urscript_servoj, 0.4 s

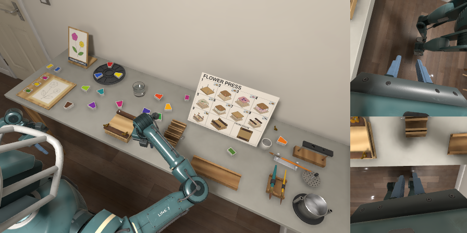R joints 84 35 -73 104 82 -100 55, 471 -121 184, 14 3 -99, 20 -98 0, 22. L joints -25 62 31 127 99 -96 -63, 281 319 110, -1 -49 -87, -100 0 1, 40. Torso joints 411. Base. Camera 40 -415 1046, 58 23 -78, 42 -90 4
servoj([1.4733, 0.6023, -1.2768, 1.8098, 1.4226, -1.7421, 0.9659]) # right
rq_move(204) # right
servoj([-0.4341, 1.0853, 0.5458, 2.2253, 1.7309, -1.6763, -1.0962]) # left
rq_move(163) # left
set_torso([0.411])
set_base([0.000, 0.000, 0.0000])

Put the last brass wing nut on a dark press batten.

servoj([1.4725, 0.6022, -1.2770, 1.8081, 1.4221, -1.7417, 0.9659]) # right
servoj([-0.4332, 1.0865, 0.5441, 2.2254, 1.7304, -1.6749, -1.0955]) # left
set_base([0.008, -0.010, 0.0000])
